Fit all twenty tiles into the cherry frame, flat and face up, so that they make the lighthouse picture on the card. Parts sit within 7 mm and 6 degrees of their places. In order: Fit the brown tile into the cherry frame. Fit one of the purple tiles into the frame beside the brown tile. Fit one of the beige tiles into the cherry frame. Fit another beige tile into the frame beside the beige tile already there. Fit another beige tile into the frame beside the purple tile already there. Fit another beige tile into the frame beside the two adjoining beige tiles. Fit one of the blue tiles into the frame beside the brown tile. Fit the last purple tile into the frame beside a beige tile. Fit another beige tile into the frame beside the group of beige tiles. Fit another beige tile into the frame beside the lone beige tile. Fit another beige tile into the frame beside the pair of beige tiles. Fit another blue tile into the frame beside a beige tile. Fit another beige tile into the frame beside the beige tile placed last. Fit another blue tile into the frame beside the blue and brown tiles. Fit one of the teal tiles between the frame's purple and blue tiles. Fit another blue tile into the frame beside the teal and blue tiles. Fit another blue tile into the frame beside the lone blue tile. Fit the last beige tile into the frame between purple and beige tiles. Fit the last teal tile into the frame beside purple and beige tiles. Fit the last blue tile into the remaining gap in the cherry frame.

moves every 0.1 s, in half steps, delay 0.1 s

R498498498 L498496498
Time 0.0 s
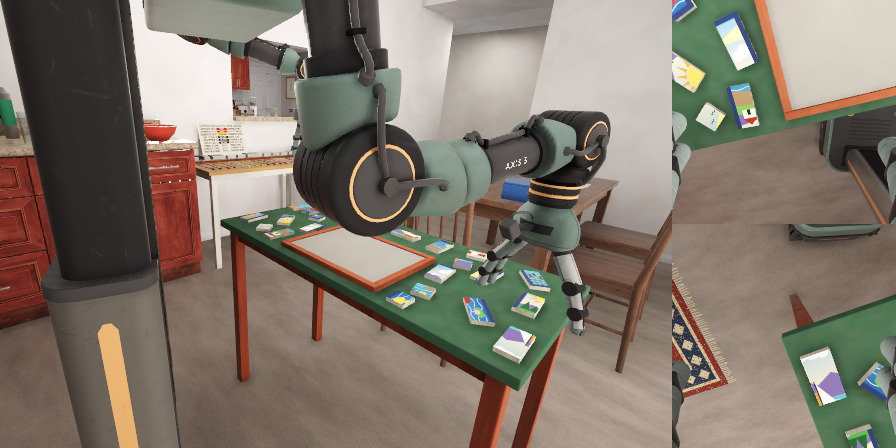C518 R576567369500600500454500589126t500425646i512574647m488574647e505517332 L479538519500600500546500411126t500575645i512426647m488426647e406453504

L497500496500502500500
L491514493500508500500
L481536489500520500500
L470556484500532498500
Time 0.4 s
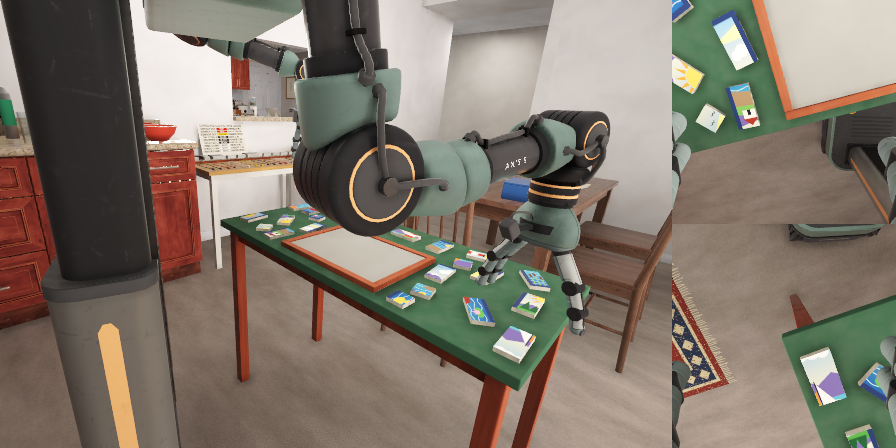C518 R576567369500600500454500589126t500425646i512574647m488574647e505517332 L478542518500600500539500408126t500575645i512426647m488426647e405456502

L460570479500540498500
L455572476502542500500
L457566474502538500500
L463552477500532500500
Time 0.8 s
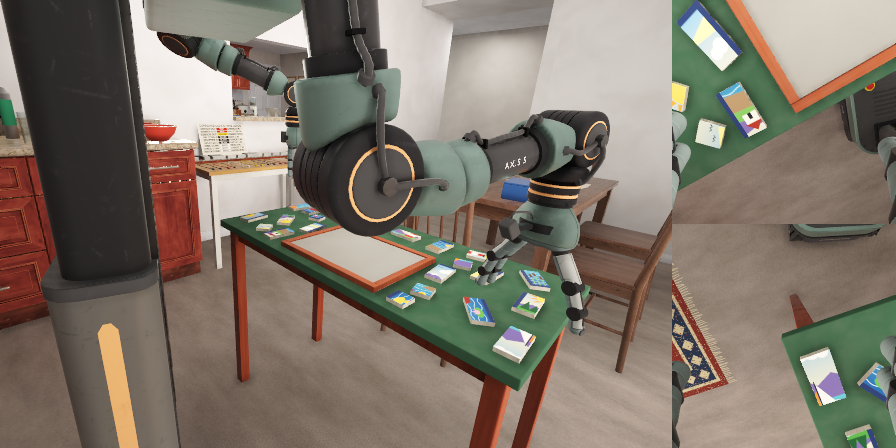C518 R576567369500600500454500589126t500425646i512574647m488574647e505517333 L469558513500600500510500401126t500575645i512426647m488426647e399464497

L474530484500520500500
L487512490500510500500
hold
R500500498
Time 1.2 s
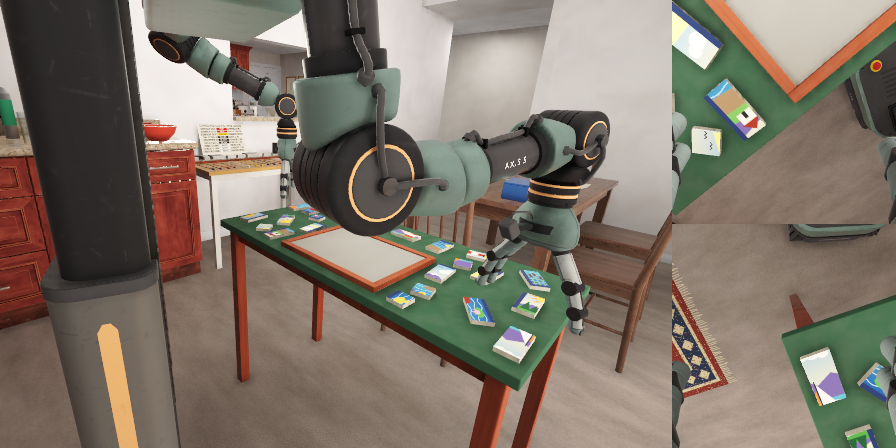C518 R576567369500600500454500589126t500425646i512574647m488574647e505517333 L466562512500600500501500400126t500575645i512426647m488426647e398466495

hold
hold
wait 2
L497496496
hold
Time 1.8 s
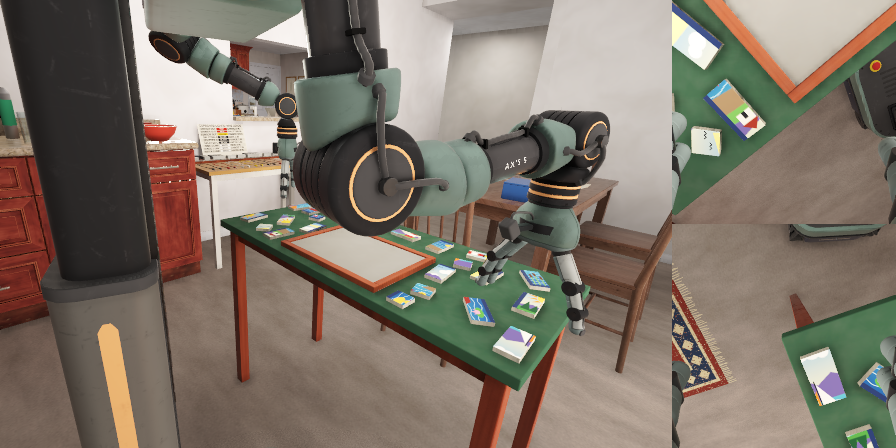C518 R576567369500600500454500589126t500425646i512574647m488574647e505517333 L465562511500600500501500400126t500575645i512426647m488426647e398465495

hold
R484496484t500501500i500499500m500499500 L495514509502486500500t500498500i500502500m500502500
R464492465502498500500t500510500i500490500m500490500 L489536525502472500500t500490500i500510500m500510500
R437488441502496500500t500512500i500488500m500488500 L478568542500454500500t500488500i500512500m500512500
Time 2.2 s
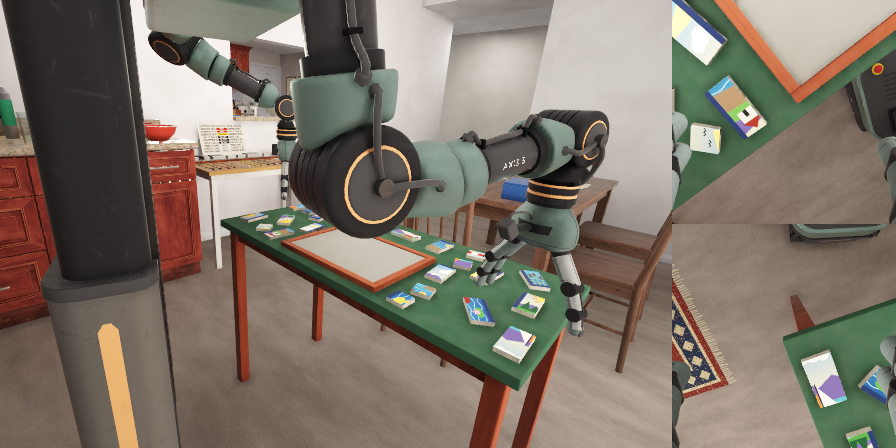C518 R572567366500600500454500589126t500428646i512571647m488571647e502518329 L464566514500600500511500401125t500572646i512430647m488430647e397471492

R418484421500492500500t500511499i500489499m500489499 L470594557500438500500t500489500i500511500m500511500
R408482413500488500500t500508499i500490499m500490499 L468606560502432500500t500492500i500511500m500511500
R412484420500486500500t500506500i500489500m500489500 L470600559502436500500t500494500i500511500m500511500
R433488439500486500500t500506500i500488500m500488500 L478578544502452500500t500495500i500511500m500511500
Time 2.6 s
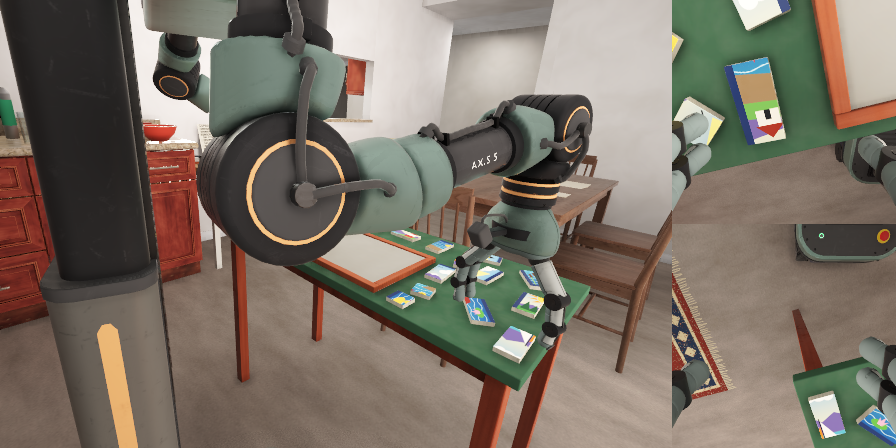C518 R553563349501600500447500585098t500441645i512556646m488556646e486515307 L458588527500600499555499416098t500559646i512444647m488444647e406492481

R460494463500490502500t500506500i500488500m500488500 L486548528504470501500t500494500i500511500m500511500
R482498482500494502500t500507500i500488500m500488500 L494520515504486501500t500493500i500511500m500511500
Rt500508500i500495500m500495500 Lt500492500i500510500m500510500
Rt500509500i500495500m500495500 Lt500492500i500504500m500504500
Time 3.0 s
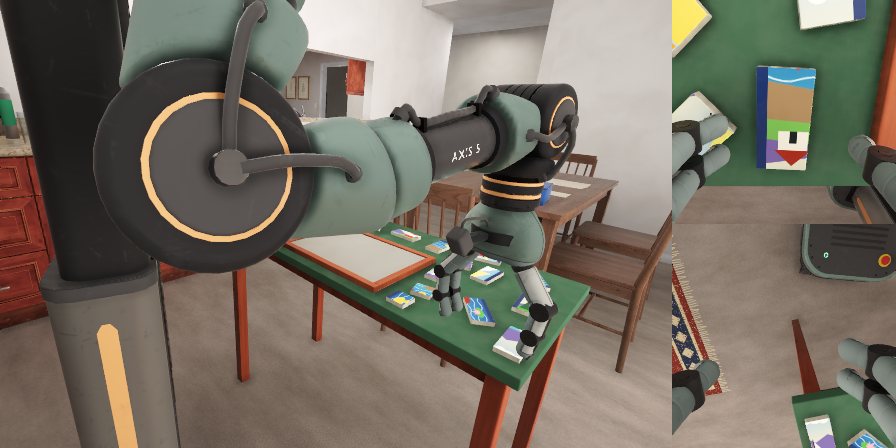C518 R548562344500600500442500582077t500449646i512543647m488543647e483512299 L456595531500600500566500425077t500552646i512457647m488457647e411496480

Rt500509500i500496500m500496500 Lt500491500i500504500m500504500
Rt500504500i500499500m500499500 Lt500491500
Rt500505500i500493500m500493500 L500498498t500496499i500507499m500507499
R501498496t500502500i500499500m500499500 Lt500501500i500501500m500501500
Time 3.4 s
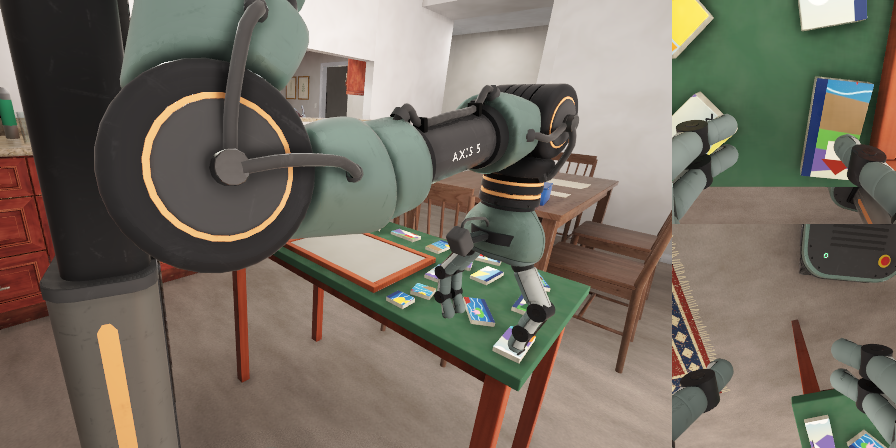C518 R548562344500600500442500582066t500456646i512540647m488540647e483512300 L456595531500600500566500425063t500542646i512461647m488461647e411496480

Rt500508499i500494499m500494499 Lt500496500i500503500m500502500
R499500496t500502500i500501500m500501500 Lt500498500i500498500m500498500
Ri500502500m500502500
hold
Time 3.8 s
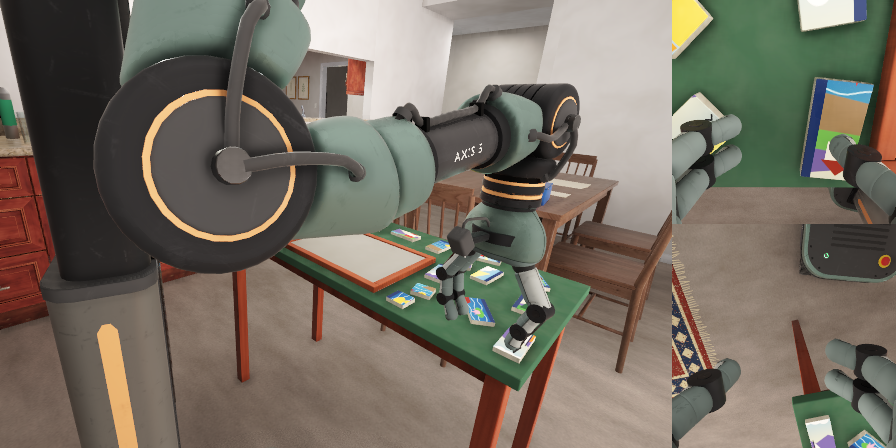C518 R548562344500600500442500582060t500460645i512537646m488537646e483512299 L456595531500600500566500425061t500540646i512462647m488462647e411496480

R500498498
L501496496500508500500t500508500i500491500m500492500
L501494494500522500500t500516500i500483500m500483500
L504494488500546500500t500521500i500479500m500479500
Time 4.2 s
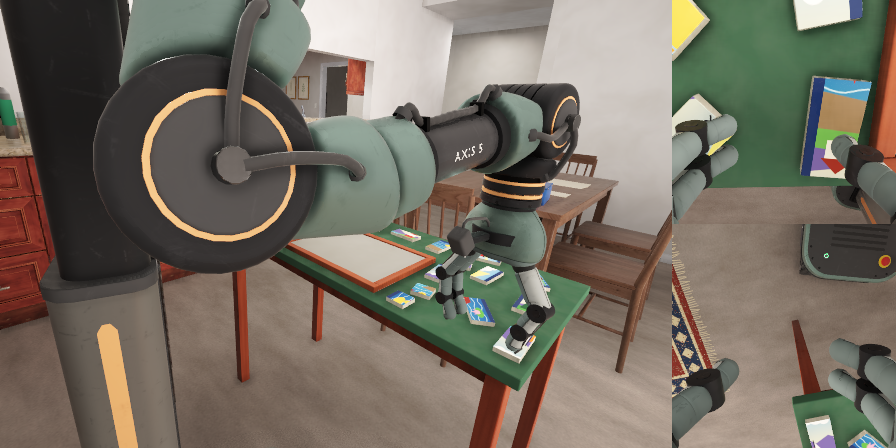C518 R548562344500600500442500582062t500460646i512539646m488539646e483512299 L457594531500600500560500420076t500547646i512454647m488455647e410496480

L508496483500572500500
L511498481500586500500
L511498479500592500500
L511498477500592500500
